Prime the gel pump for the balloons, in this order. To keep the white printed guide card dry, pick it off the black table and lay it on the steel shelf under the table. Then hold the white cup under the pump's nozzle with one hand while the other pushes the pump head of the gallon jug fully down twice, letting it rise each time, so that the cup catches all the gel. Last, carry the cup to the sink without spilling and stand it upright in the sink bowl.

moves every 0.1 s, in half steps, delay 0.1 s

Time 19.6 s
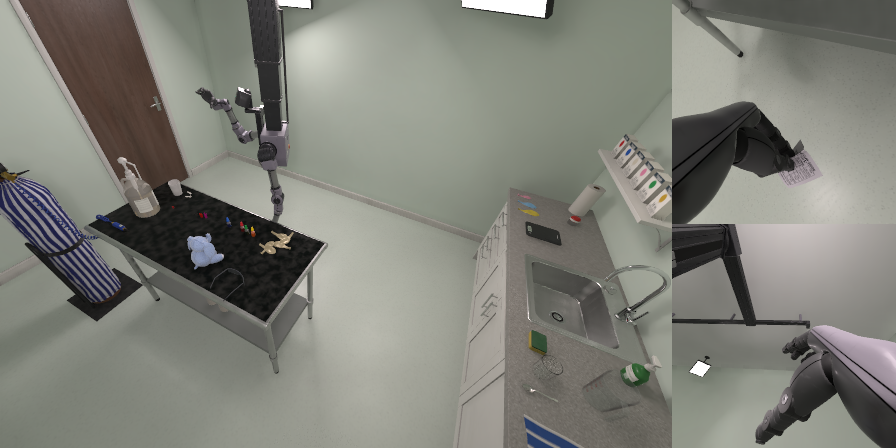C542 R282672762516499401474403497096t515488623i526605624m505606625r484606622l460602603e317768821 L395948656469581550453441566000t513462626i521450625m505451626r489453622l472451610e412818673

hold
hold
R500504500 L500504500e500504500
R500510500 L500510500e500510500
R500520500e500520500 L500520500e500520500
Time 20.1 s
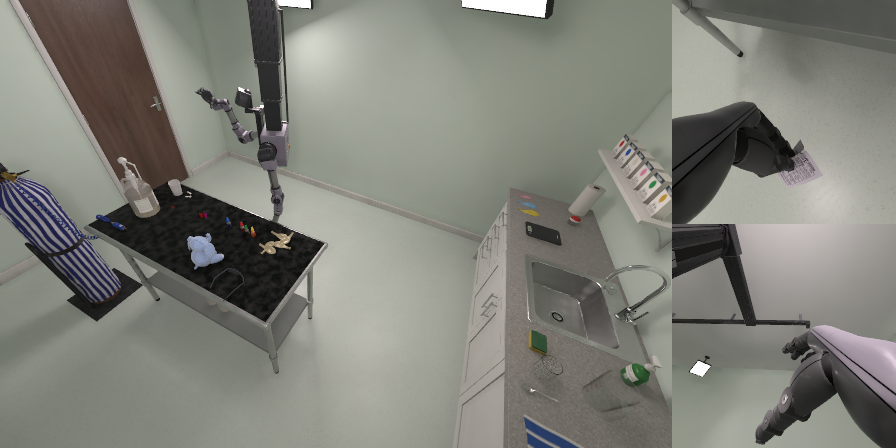C542 R282672762516499401474403497096t515488623i526605624m505606625r484606622l460602603e317768821 L395949656469581550453441566000t513462626i521450625m505451626r489453622l472451610e412818673

R500532500e500532500 L500532500e500532500
R500542500e500542500 L500542500e496542500
R500550500e503548502 L500552500e475548499
R500556500e505554503 L500558500e448552496
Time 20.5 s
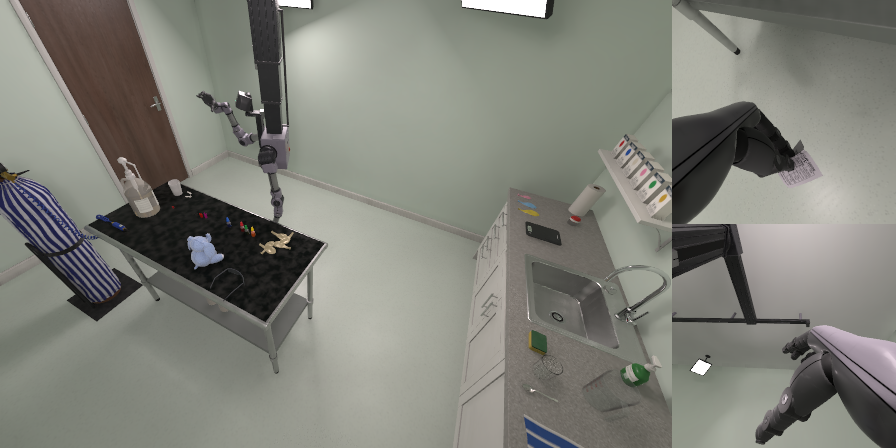C542 R282681762516499401474403497096t515488623i526605624m505606625r484606622l460602603e318777821 L396957656469581550453441566000t513462626i521450625m505451626r489453622l472451610e409827673

R500552500e503550502 L498552499e469548497
R500546500e500546500 L498546499e494546499
R500544500e500544500 L504544498e504544500
R500546500e500544500 L503544499e497544501
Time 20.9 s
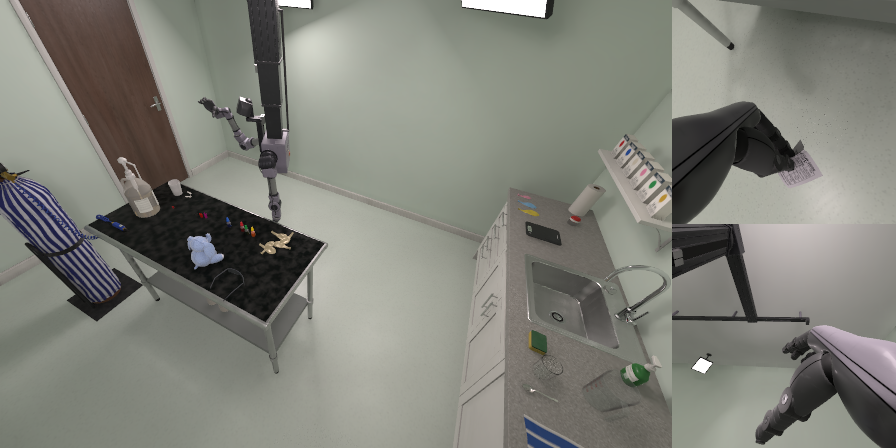C542 R282691762516499401474403497096t515488623i526605624m505606625r484606622l460602603e318786821 L395967656469581550453441566000t513462626i521450625m505451626r489453622l472451610e406836673

R500546500e502546501 L500546500e485546498
R500542500e500542500 L497544501e497544501
R500542500e500542500 L497544501e502544501
R500546500e500546500 L503546499e502546501
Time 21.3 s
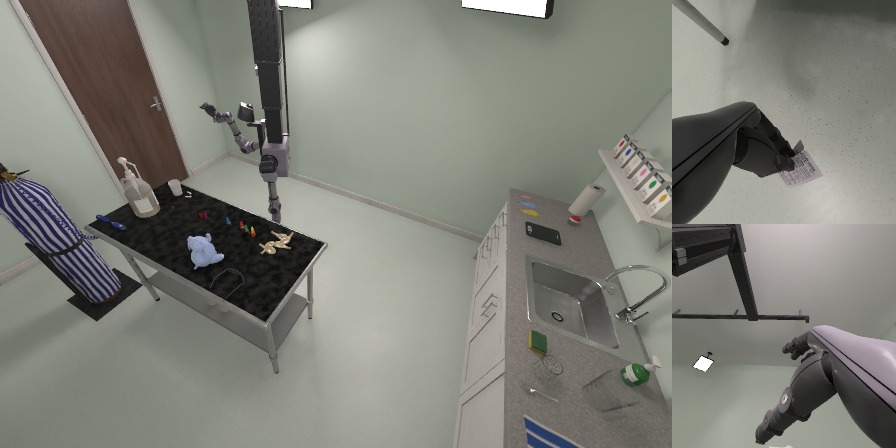C542 R282699762516499401474403497096t515488623i526605624m505606625r484606622l460602603e318793821 L395975655469581550453441566000t513462626i521450625m505451626r489453622l472451610e404843673

R500548500e500546500 L503546499e500546500
R500544500e500544500 L498544499e503544499
R500542500e500542500 L498542499e506542501
R500544500e500544500 L500544500e500544500
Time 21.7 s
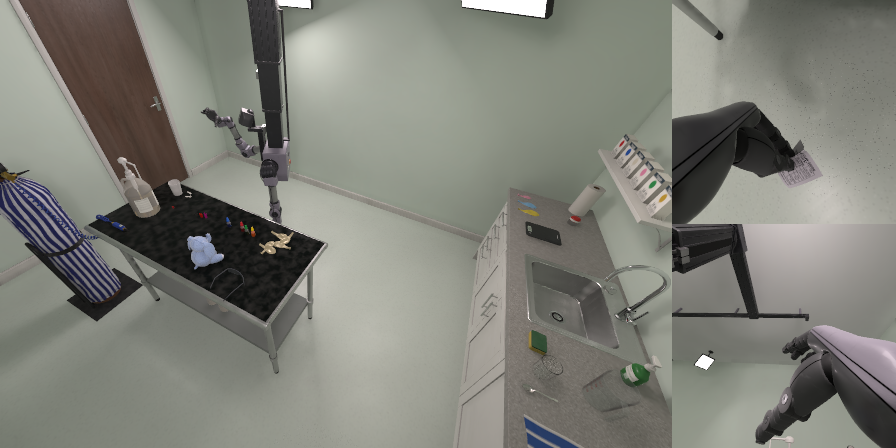C542 R282708762516499401474403497096t515488623i526605624m505606625r484606622l460602603e318802821 L395985655469581550453441566000t513462626i521450625m505451626r489453622l472451610e405852673

R500544500e500544500 L502544501e500544500
R500544500e500544500 L500544500e500544500
R500542500e500542500 L500542500e502542501
R500540500e498540499 L500540500e511542502
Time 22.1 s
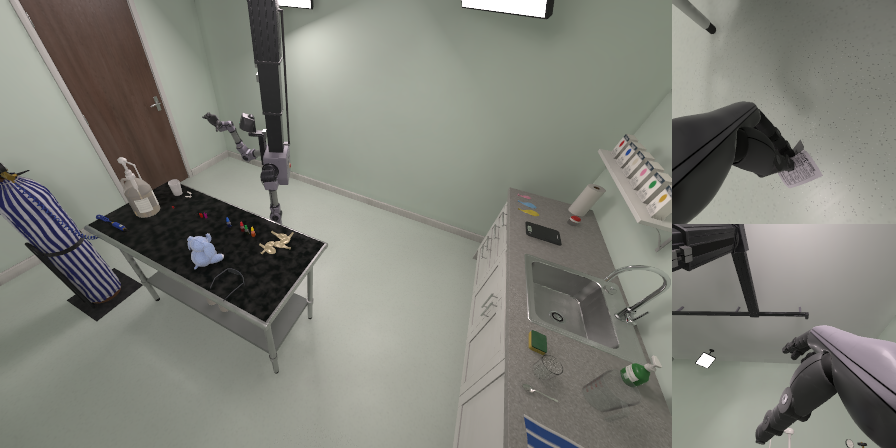C542 R282718762516499401474403497096t515488623i526605624m505606625r484606622l460602603e318813821 L395995656469581550453441566000t513462626i521450625m505451626r489453622l472451610e405863673

R500536500e495538497 L500536500e540540504
R500522500e493526496 L502524501e547530503
R500510500 Le528514501
L500502500
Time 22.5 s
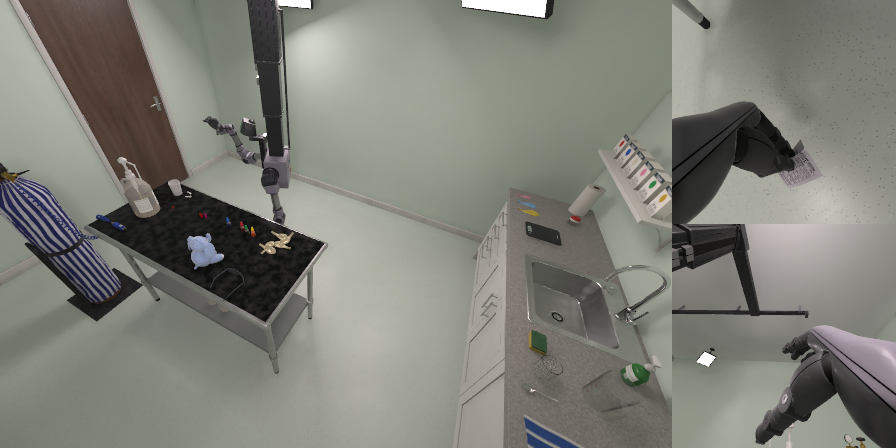C542 R282723762516499401474403497096t515488623i526605624m505606625r484606622l460602603e317819821 L396999656469581550453441566000t513462626i521450625m505451626r489453622l472451610e412870673

hold
hold
hold
L498490485499504502500
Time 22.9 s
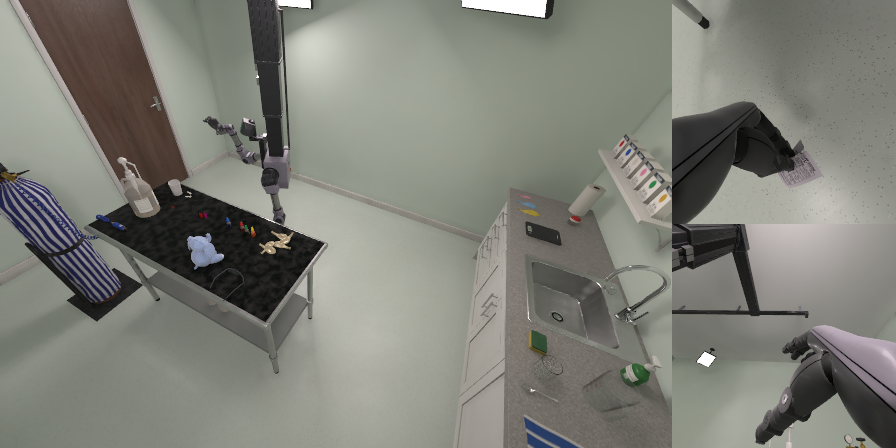C542 R282723762516499401474403497096t515488623i526605624m505606625r484606622l460602603e317819821 L395999656469581550453441566000t513462626i521450625m505451626r489453622l472451610e411869673

L488476467498510503500
L479454442495516504500
R501502498 L474436428493520503500
L472424424491522504500
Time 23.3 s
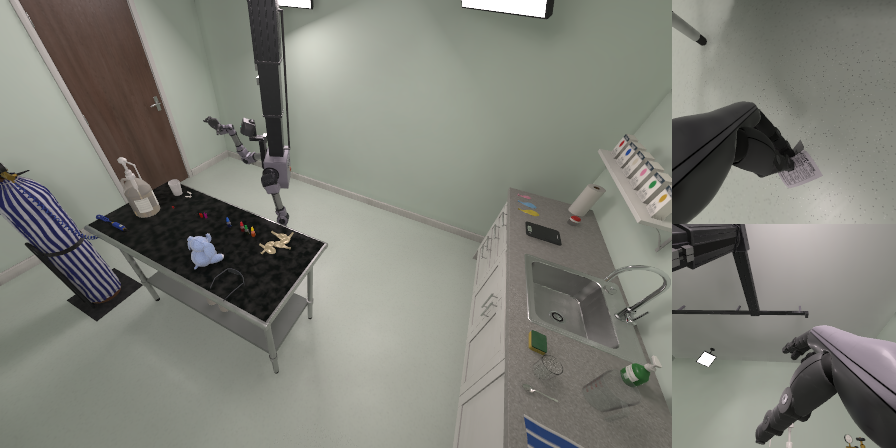C542 R282723762516499401474403497096t515488623i526605624m505606625r484606622l460602603e317819821 L392991645472582550461443572000t513462626i521450625m505451626r489453622l472451610e424866668

L470420427489522503500
L468418431486522503500
L468416431485522502500
L469416432483522501500
